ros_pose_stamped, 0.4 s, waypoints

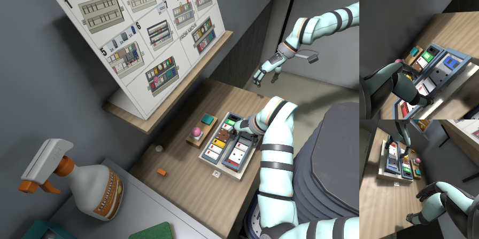R 373 -206 121, 0 0 -100, 71 71 0, 43, tips 13 11 104, 18 68 105, 4 67 105. L 349 39 73, -16 2 -99, -99 0 16, 54, tips 13 -6 105, 18 -72 106, 4 -72 105. Base. Camera 269 408 671, 43 -44 -79, -82 -56 -14
right_pose: {position: {x: 0.3734, y: -0.2063, z: 0.1213}, orientation: {x: -0.382, y: -0.924, z: -0.001, w: 0.001}}
right_gripper: {position: 0.0434}
right_thumb: {thumb_x: 0.0128, thumb_y: 0.0114, thumb_z: 0.1043}
right_index: {index_x: 0.0176, index_y: 0.0675, index_z: 0.1053}
right_middle: {middle_x: 0.0035, middle_y: 0.0671, middle_z: 0.1050}
left_pose: {position: {x: 0.3490, y: 0.0388, z: 0.0727}, orientation: {x: 0.703, y: -0.706, z: -0.062, w: 0.049}}
left_gripper: {position: 0.0536}
left_thumb: {thumb_x: 0.0129, thumb_y: -0.0061, thumb_z: 0.1048}
left_index: {index_x: 0.0178, index_y: -0.0722, index_z: 0.1055}
left_middle: {middle_x: 0.0037, middle_y: -0.0725, middle_z: 0.1053}
base: {forward: 0.0000, left: 0.0000, turn_left: 0.000}

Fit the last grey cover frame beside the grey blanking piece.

right_pose: {position: {x: 0.3735, y: -0.2062, z: 0.1213}, orientation: {x: -0.382, y: -0.924, z: -0.001, w: 0.001}}
right_gripper: {position: 0.0436}
right_thumb: {thumb_x: 0.0129, thumb_y: 0.0111, thumb_z: 0.1043}
right_index: {index_x: 0.0179, index_y: 0.0670, index_z: 0.1053}
right_middle: {middle_x: 0.0035, middle_y: 0.0673, middle_z: 0.1050}
left_pose: {position: {x: 0.3488, y: 0.0395, z: 0.0663}, orientation: {x: 0.703, y: -0.707, z: -0.062, w: 0.049}}
left_gripper: {position: 0.0387}
left_thumb: {thumb_x: 0.0138, thumb_y: -0.0262, thumb_z: 0.1026}
left_index: {index_x: 0.0175, index_y: -0.0586, index_z: 0.1046}
left_middle: {middle_x: 0.0038, middle_y: -0.0640, middle_z: 0.1043}
